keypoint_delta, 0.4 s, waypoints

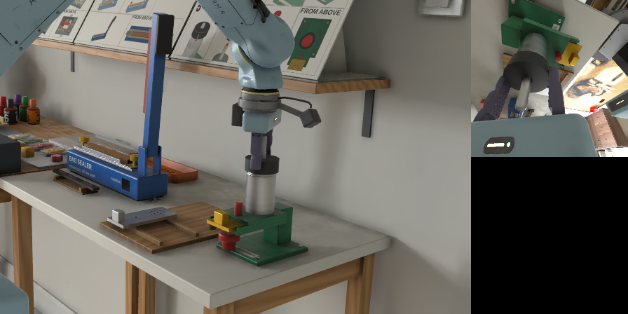R 47 255 1067, 0 100 0, -29 1 -96, 58. Base. Camera 425, 1 23 97, 100 -5 0

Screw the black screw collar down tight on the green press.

R482501517542500454458500548 B500500500
